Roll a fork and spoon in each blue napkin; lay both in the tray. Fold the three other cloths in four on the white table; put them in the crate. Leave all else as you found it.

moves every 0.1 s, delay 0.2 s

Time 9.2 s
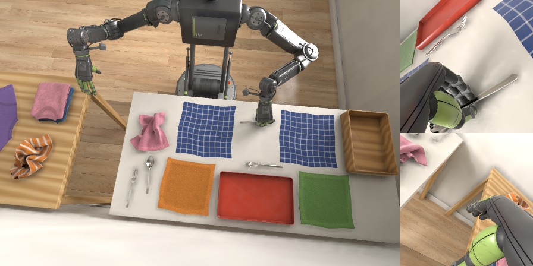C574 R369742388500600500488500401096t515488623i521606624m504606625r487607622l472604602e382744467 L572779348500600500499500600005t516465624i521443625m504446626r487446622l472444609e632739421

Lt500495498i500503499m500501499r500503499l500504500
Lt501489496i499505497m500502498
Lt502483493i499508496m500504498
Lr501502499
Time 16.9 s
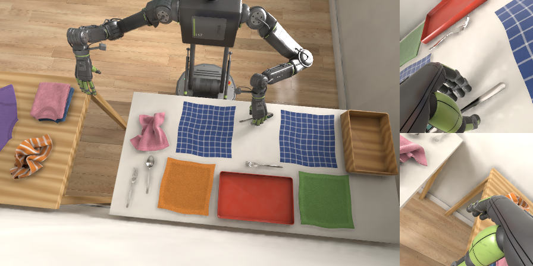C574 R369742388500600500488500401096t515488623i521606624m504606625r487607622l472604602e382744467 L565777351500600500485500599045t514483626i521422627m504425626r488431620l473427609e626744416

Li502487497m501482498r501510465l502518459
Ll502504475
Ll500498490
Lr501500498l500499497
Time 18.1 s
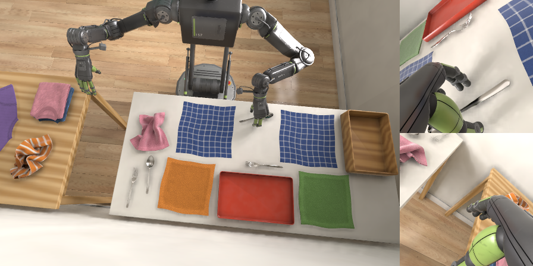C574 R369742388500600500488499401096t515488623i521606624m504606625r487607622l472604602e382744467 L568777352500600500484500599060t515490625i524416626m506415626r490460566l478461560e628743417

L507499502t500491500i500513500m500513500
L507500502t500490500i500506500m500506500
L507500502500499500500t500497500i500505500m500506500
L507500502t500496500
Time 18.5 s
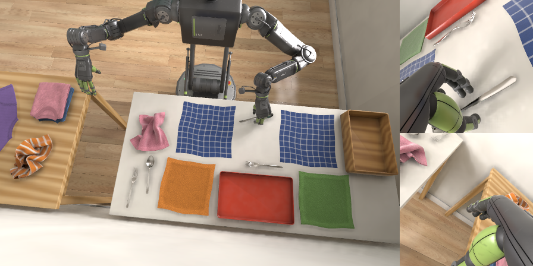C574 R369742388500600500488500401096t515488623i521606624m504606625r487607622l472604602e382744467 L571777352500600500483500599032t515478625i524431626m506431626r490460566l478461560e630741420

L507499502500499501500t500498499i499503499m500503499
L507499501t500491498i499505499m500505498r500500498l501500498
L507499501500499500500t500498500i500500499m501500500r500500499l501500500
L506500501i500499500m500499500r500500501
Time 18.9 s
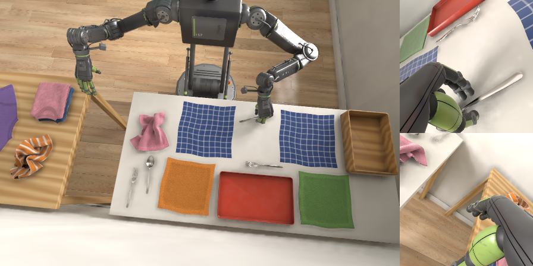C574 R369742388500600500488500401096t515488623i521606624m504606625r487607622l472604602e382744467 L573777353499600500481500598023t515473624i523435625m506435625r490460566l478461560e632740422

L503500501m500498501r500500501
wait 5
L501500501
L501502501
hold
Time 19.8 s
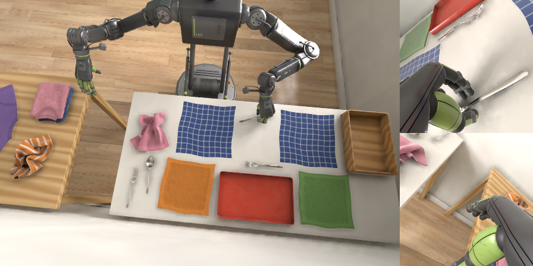C574 R369742388500600500488499401096t515488623i521606624m504606625r487607622l472604602e382744467 L575777353500600500481500598022t515472625i523435625m506435626r490460566l479461560e633739423

hold
hold
Lt500494500i500504501m500505500
L500500500500500499500
Lt500494500i500505500m500506500
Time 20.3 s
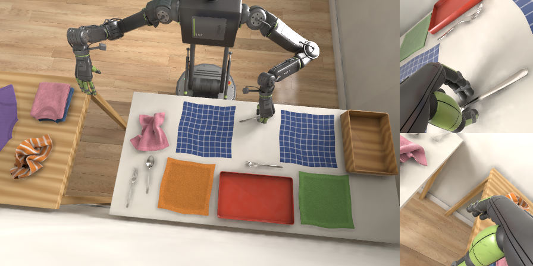C574 R369742388500600500488499401096t515488623i521606624m504606625r487607622l472604602e382744467 L575778353500600500481500598022t515472625i523435625m506435626r490460566l479461560e633739424

Lt500495500i500507500m500506500
L501499500t500495500i500507500m500506500
Lt500495500i500507500m500506500
Lt500495499i500507499m500506499
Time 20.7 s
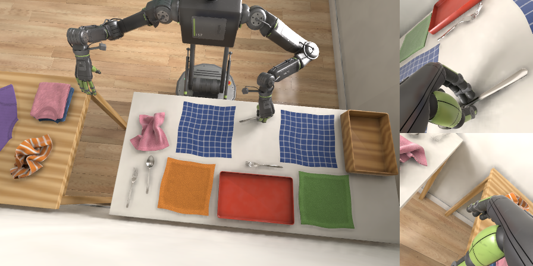C574 R369742388500600500488499401096t515488623i521606624m504606625r487607622l472604602e382744467 L575778353500600500481500598009t515465625i523441626m506441626r490460566l479461560e633739423

Lt500494498i499504498m500503498r500500499l500500499
Lt501487495i498506497m500504497r500500497l500500497
Lt502481492i498507496m499506496
Lt502484493r500500497l500500497
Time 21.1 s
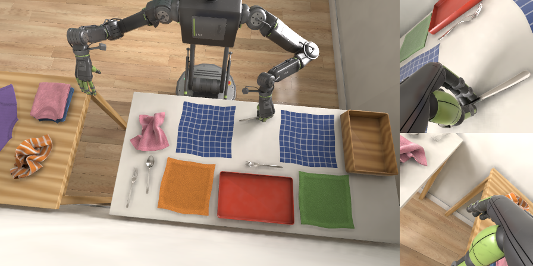C574 R369742388500600500488499401096t515488623i521606624m504606625r487607622l472604602e382744467 L575778353500600500481500598002t515463625i524447626m506446626r490460566l479461560e633739423

L501496500t502488495i499507497m499506497r500500497e501496499
L501491500500501500500r500500497l501500498e502493499
L500486500500502501500r500500497l501499498
L500483501500502501500t501492497i498505498m500503498r500500497l500499498
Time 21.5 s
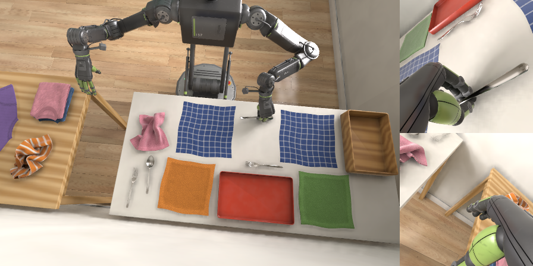C574 R369742388500600500488499401096t515488623i521606624m504606625r487607622l472604602e382744467 L575778353500600500481500598000t515455622i523448624m506449624r490460562l479460556e633738423

L501482501500502500500t501497499i499503499m500501499l500500498
L501482500500502500500t500498500i499502500m501500500r500499498l500500498
L501482500500502500500l500499498
L501482500500502500500m500501500
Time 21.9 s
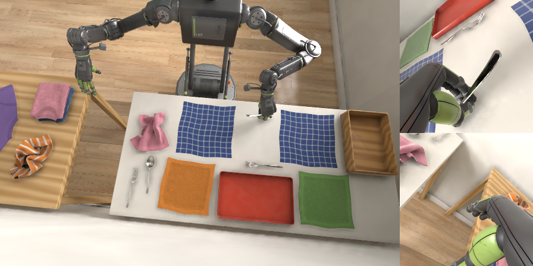C574 R369742388499600500488499401096t515488623i521606624m504606625r487607622l472604602e382744467 L575771353500600500484500599000t515456622i523448624m506449623r491460559l479460553e633736423

L501486501500502500500i500503499r499499499
L500490501500502500500
L500494500t501496499r499498499
Li499503499
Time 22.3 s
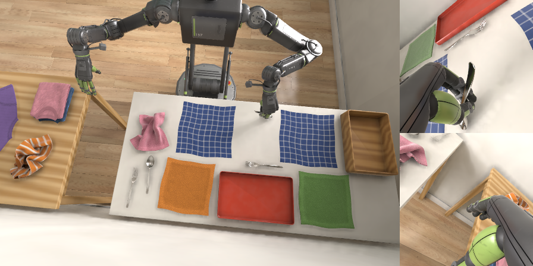C574 R369742388500600500488500401096t515488623i521606624m504606625r487607622l472604602e382744467 L575764353500600500487500599000t515457623i523448625m506448624r490459557l479459552e634733422

Lm500502500
hold
Li499504499m500503499
L499502500
L498505500500499501500
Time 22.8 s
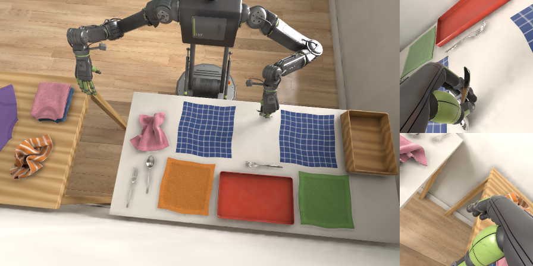C574 R369742388500600500488500401096t515488623i521606624m504606625r487607622l472604602e382744467 L575763353500600500488500599000t515457623i523448625m506448625r490457557l478459552e634733421

L496508500500498501500t501495498
L494509500500498500500
L494511499500498500500
L495512500
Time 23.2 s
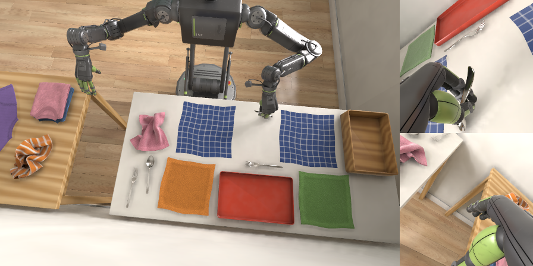C574 R369742388500600500488499401096t515488623i521606624m504606625r487607622l472604602e382744467 L574765353499600500486500599000t515457624i523449625m506449625r490457557l478459552e633734421

L497512500500498500500
L497511500t501494498i499504498m500503499
L497512501500499500500
L498513501500499500500
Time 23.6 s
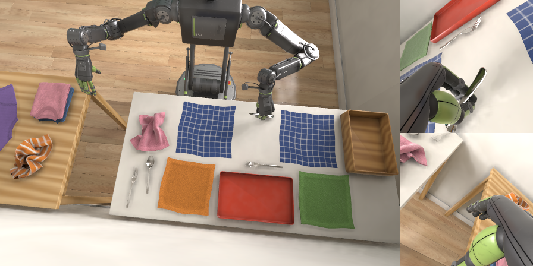C574 R369742388500600500488500401096t515488623i521606624m504606625r487607622l472604602e382744467 L572770353499600500484500599000t515457623i523449625m506449625r490457557l478459552e631738420

L499512501500499500500t501493498i499504499r500499499
L499511501500499500500
L499510501500499500500i499505498m500503498
L499507501500499500500t501492497
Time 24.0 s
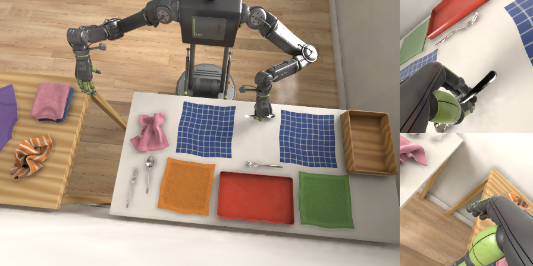C574 R369742388500600500488499401096t515488623i521606624m504606625r487607622l472604602e382744467 L571776353500600500482500598000t515457623i524449625m506449625r490457556l478459552e630740420

Li499505498m500504498
Lt501491497
L501500500i498506498m499504498l500499499
hold
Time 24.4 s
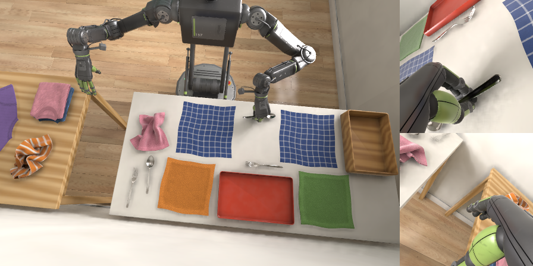C574 R369742388500600500488500401096t515488623i521606624m504606625r487607622l472604602e382744467 L570779353500600500481500598000t515457623i524449625m507449624r490457556l478459551e630742420

hold
L501499500t500498498i499500499m500498499r500501502l500501501
Lt500510501i502487502m501489501r500501504l501502505
L501499500499500500500t500518501i501483501m500486501r500504507l501503506
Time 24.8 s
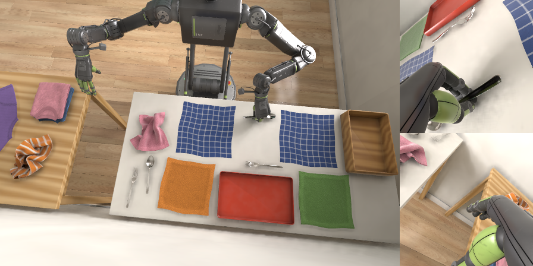C574 R369742388500600500488499401096t515488623i521606624m504606625r487607622l472604602e382744467 L570779353500600500481500598000t515457624i524449625m506450624r490457556l478458551e630742420

Lt500518501i500486500m500484501r500502507l501502506
Li499492498r500501505
L500499500i499496499m500495500r500499503
L500497500t500501500r500500502l500500502
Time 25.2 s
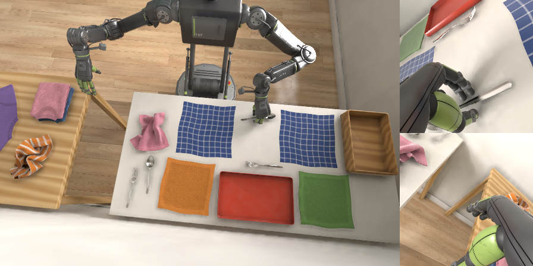C574 R369742388500600500488499401096t515488623i521606624m504606625r487607622l472604602e382744467 L570779353500600500481500598027t515475624i524433625m506432625r490460564l479461558e630742420

L500495500
L501495501
L501495501
hold
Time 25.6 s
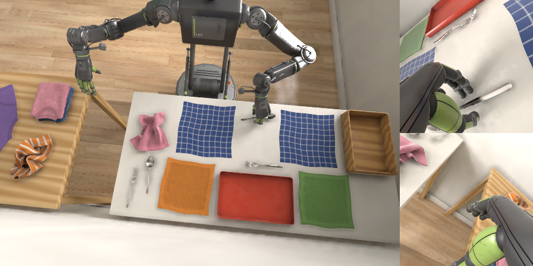C574 R369742388500600500488500401096t515488623i521606624m504606625r487607622l472604602e382744467 L570778353500600500481500598030t515476624i523431625m506431625r490460566l478461560e630742420

hold
hold
L502499500t500495500i500504500m500505500
L505499500500502500500
L508500501500503500500i500504500m500505500
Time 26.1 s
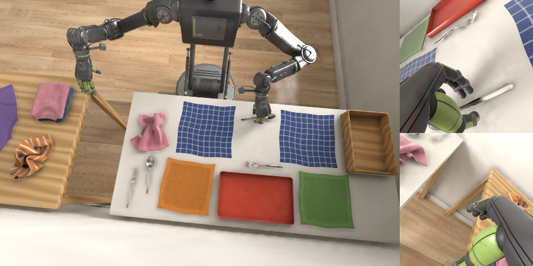C574 R369742388500600500488500401096t515488623i521606624m504606625r487607622l472604602e382744467 L570777353500600500481500598030t515475624i523431625m506431625r490460566l478461560e630741420

L510500502500504500500t500499500i500501500m500501500
L511499501500504500500t500494498i500503499m500503499r500500499l501500499
L511499501500504500500t500498500i500501500m500501500r500500499
L508500501501503500500t500493498i500503499m500504498r500500498l500500498
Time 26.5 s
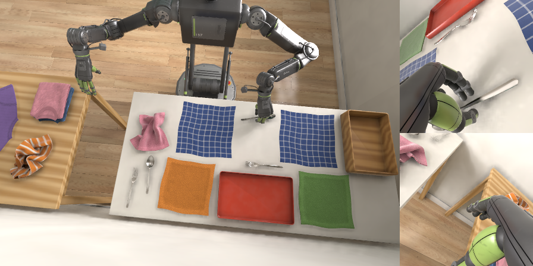C574 R369742388500600500488500401096t515488623i521606624m504606625r487607622l472604602e382744467 L573777353500600500486500599020t515471624i523435625m506436625r490460566l478461560e632739422

L506500501501502500500t501489497i499506499m500506498r500500497l500500497
L504500500500502500500t500501500i500499500m500500501r500500501l500500501
Lt500499500i500501500m500501500r500499500l501500500
Lt499508503i501497502m500496502r500500502l500500502
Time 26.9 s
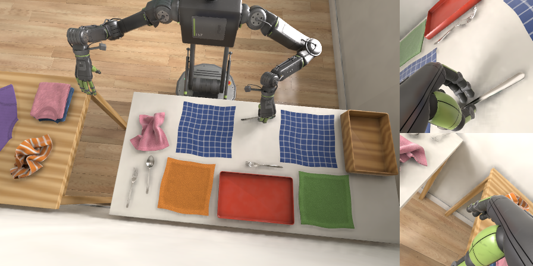C574 R369742388500600500488499401096t515488623i521606624m504606625r487607622l472604602e382744467 L576777353500600500490500599006t516461622i523440624m506441623r490460563l479461557e635736425

Li500499501m500497501
Lt500499501i500503500m500503501
Lt500495500i500506500
L499499501500499500500m500505500
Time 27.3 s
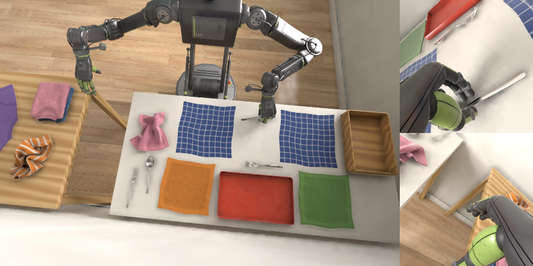C574 R369742388500600500488499401096t515488623i521606624m504606625r487607622l472604602e382744467 L577777353500600500490500600016t515468624i524437626m506438625r490460566l478461559e635735426

Lt500496500i500505500m500505500
Lt500496500i500506500m500505500
L501500500i500506500m500505500
Lt500499499i500501499m500501499
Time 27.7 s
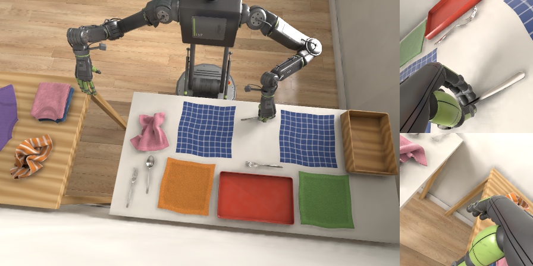C574 R369742388500600500488499401096t515488623i521606624m504606625r487607622l472604602e382744467 L576777353500600500490500599003t515462624i524444626m506445626r490460566l478461559e635736425

Lt500494498i499502498m500502498r500500499l501500499
Lt501492497i499502498m500503498r500500497l501500497
Li499503499
Lr500500497l501500497
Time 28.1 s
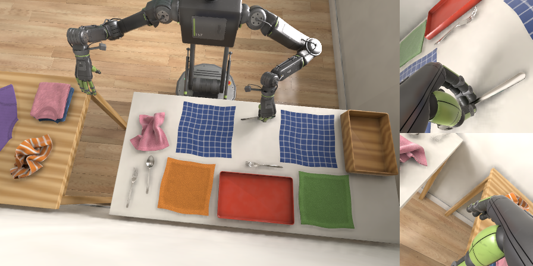C574 R369742388500600500488499401096t515488623i521606624m504606625r487607622l472604602e382744467 L576777353500600500490500599001t515462624i524446625m506446625r490460565l479461559e635736426

Lr500500497
L501498500l500499498
L501497500500501500500r500499498
L501496500
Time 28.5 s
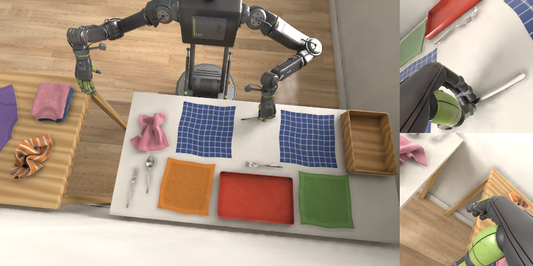C574 R369742388500600500488499401096t515488623i521606624m504606625r487607622l472604602e382744467 L577777353500600500490500599000t516459623i523446625m507446625r490460561l479461555e635736426

L501495500r500499498l500499499
Li500502499m500502499
L500498500t500496499i500503499r500499498l500499498
hold
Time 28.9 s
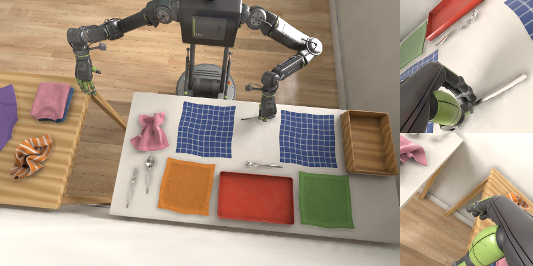C574 R369742388500600500488499401096t515488623i521606624m504606625r487607622l472604602e382744467 L577775353500600500490500600000t516457623i523447625m506448624r490459559l479459554e635735426

Lr499499498l500499498
Lm499502499
hold
Lt500499500i500498501m499503498r500499499
Lt499513503i501484504m499509489r500499500
Lt500529505i498466504m499513472r500500502l500501501
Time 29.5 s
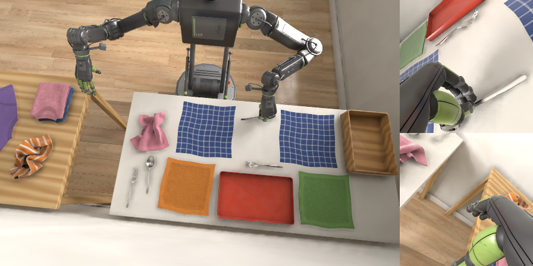C574 R369742388499600500488499401096t515488623i521606624m504606625r487607622l472604602e382744467 L577775353500600500490500600000t516457623i524447625m506449624r490458556l478458551e635735425

Lt498541502i495460500m501509463r500502506l500500503
Lt500539498i491465495m501499465r500503506l501503505
Lt500528496i493479495m501496480r500501506l501502506
Lt501516497r500500505l500501503
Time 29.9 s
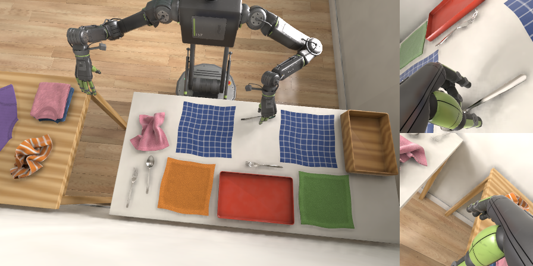C574 R369742388499600500488499401096t515488623i521606624m504606625r487607622l472604602e382744467 L577775353500600500490500600049t514497627i519405627m506460584r490460561l478459554e635735425

Lm500498497r500500502l500500502
Lt500498500i499502500m500499498r500500501l500500502
Lt500486501i500511501l501500502
Lt500485501i500513501
